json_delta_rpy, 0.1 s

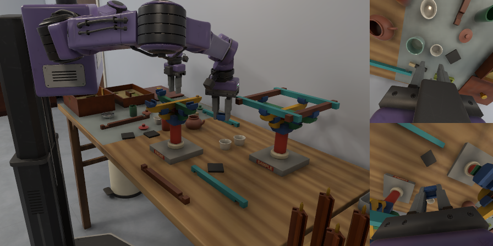R 504 -171 967, 5 7 -100, -85 53 -1, 27. L 430 319 924, 0 0 -100, -57 82 0, 33. Base. Camera 211 -1066 1304, 18 92 -36, 98 -19 0

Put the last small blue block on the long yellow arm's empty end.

{"right": {"position": {"x": -6.1, "y": 16.4, "z": 9.3}, "rotation": {"roll": -0.1, "pitch": -0.5, "yaw": -4.0}, "grip": 0.20}}
